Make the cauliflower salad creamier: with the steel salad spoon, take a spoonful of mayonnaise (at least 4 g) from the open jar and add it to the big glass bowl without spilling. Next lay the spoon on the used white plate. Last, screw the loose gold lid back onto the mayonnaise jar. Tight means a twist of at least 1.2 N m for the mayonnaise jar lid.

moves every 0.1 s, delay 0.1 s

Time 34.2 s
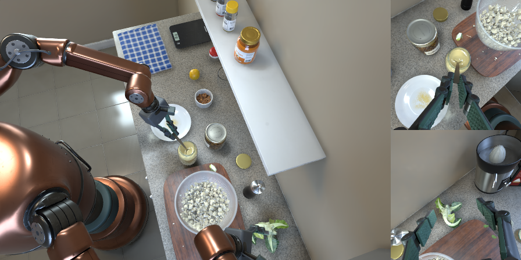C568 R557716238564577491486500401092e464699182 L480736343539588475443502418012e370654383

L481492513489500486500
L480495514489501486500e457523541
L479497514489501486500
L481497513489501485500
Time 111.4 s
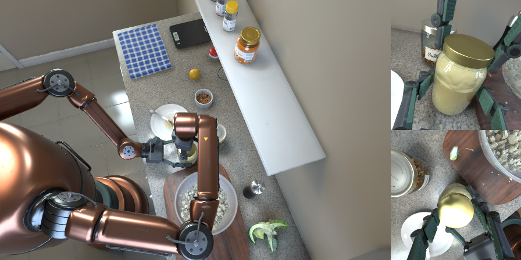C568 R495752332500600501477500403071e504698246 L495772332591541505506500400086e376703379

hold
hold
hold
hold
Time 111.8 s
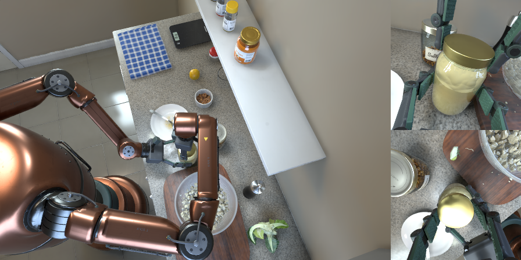C568 R495752332500600501477500403071e504698246 L495772332591541505506500400086e376703379

hold
hold
hold
hold
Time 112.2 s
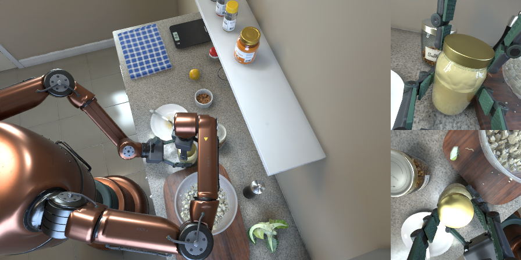C568 R495752332500600501477501403071e504698246 L495772332591541505506500400086e376703379

hold
hold
hold
hold
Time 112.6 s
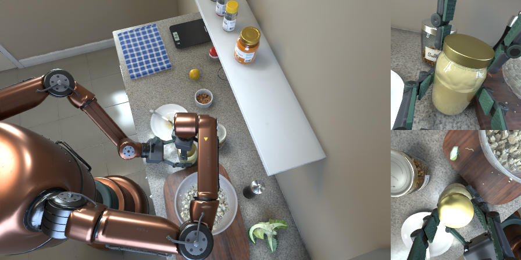C568 R495752332500600501477501403071e504698246 L495772332591541505506500400086e376703379

hold
hold
hold
hold
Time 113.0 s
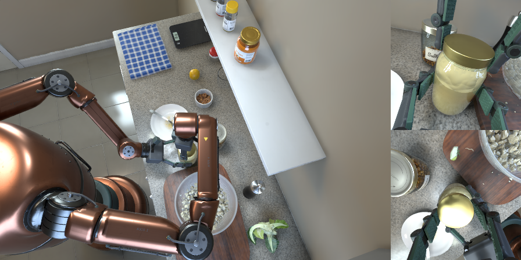C568 R495752332500600501477501403071e504698246 L495772332591541505506500400086e376703379

hold
hold
hold
hold
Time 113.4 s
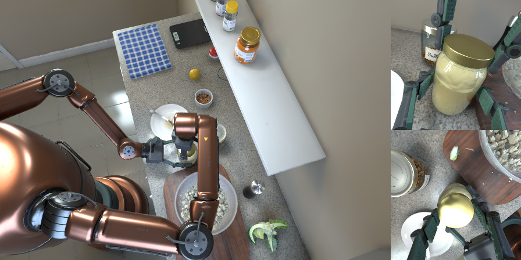C568 R495752332500600501477501403071e504698246 L495772332591541505506500400086e376703379

hold
hold
hold
hold
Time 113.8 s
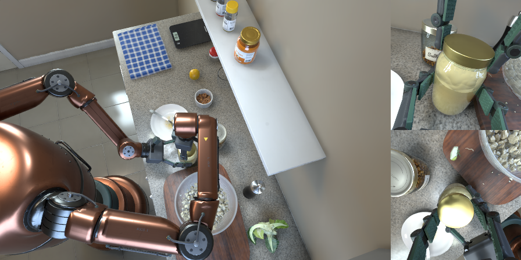C568 R495752332500600501477501403071e504698246 L495772332591541505506500400086e376703379

hold
hold
hold
hold
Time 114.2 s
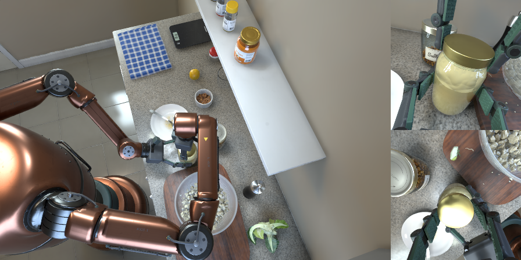C568 R495752332500600501477501403071e504698246 L495772332591541505506500400086e376703379

hold
hold
hold
hold
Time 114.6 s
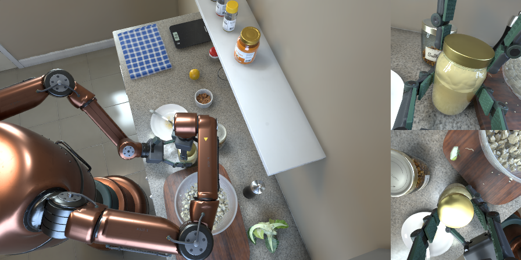C568 R495752332500600501477501403071e504698246 L495772332591541505506500400086e376703379

hold
hold
hold
hold
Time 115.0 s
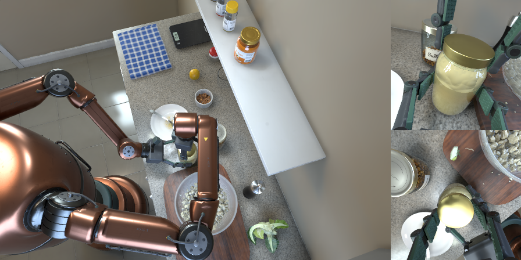C568 R495752332500600501477501403071e504698246 L495772332591541505506500400086e376703379

hold
hold
hold
hold
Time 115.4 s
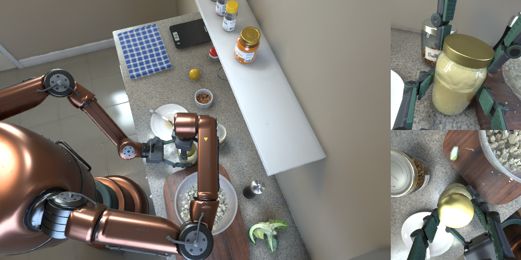C568 R495752332500600501477501403071e504698246 L495772332591541505506500400086e376703379

hold
hold
hold
hold
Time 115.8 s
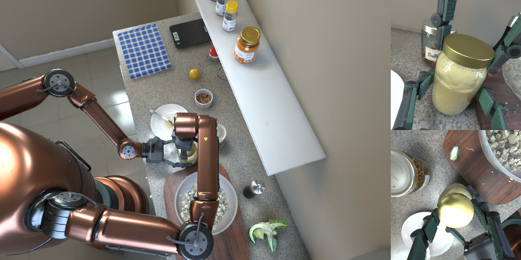C568 R495752332500600501477501403071e504698246 L495772332591541505506500400086e376703379

hold
hold
hold
hold
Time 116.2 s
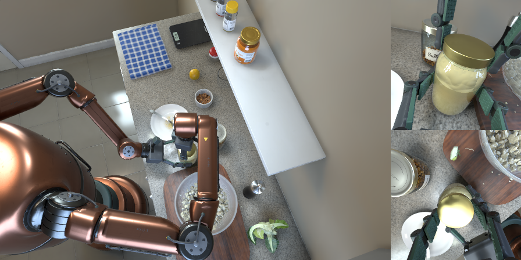C568 R495752332500600501477501403071e504698246 L495772332591541505506500400086e376703379

hold
hold
hold
hold
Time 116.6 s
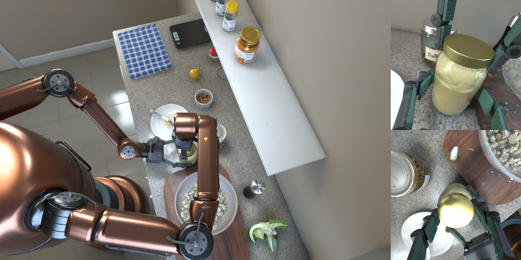C568 R495752332500600501477501403071e504698246 L495772332591541505506499400086e376703379

hold
hold
hold
R500499500499510500500
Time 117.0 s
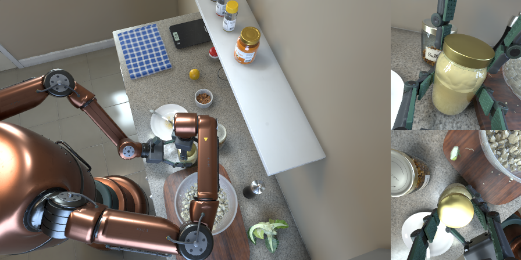C568 R495752332500600501477501403071e504698246 L495772332591541505506499400086e376703379

R500499500499518500500
R500499500499524500500
R498499500499523500500
R499499501500518500500
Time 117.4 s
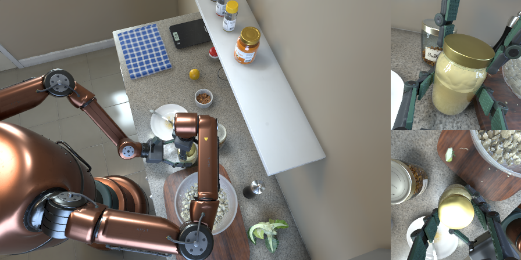C568 R496752332500600500464500407070e504698246 L495772332591541504505500400086e376703379

hold
hold
R500499501500506500500
hold
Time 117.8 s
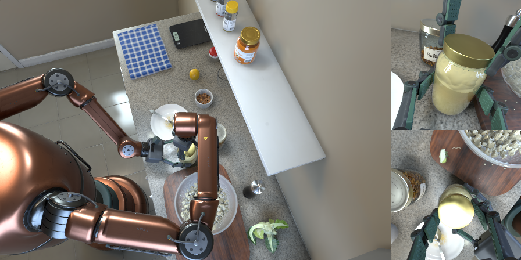C568 R496752332500600500453500412071e504698246 L495772332591541503503500400086e375703379

hold
hold
hold
hold
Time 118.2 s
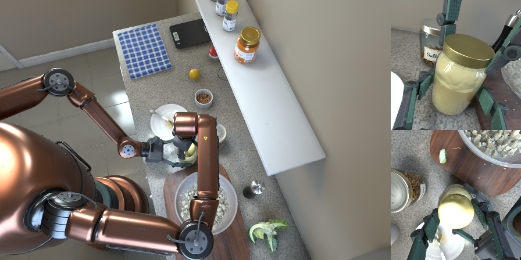C568 R496752332500600500453500412071e504698247 L495772332591541503504500400086e375703379

hold
hold
hold
hold
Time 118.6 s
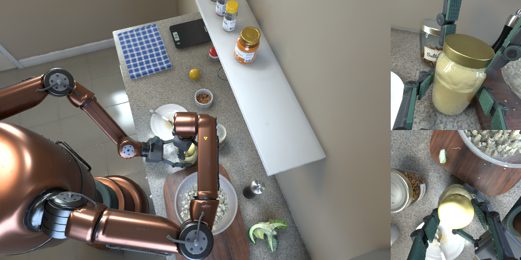C568 R496752332500600500453500412071e504698247 L495772332591541503504500400086e375703379

hold
hold
hold
hold
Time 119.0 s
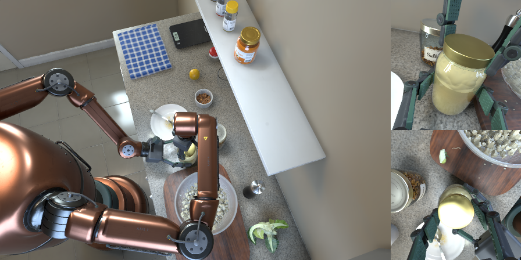C568 R496752332500600500453500412071e504698247 L495772332591541503504500400086e375703379

hold
hold
hold
hold
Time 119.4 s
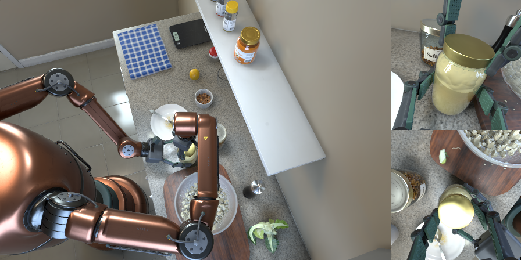C568 R496752332500600500453500412071e504698247 L495772332591541503504500400086e375703379

hold
hold
R500499501501512500500
R500499501501517500500
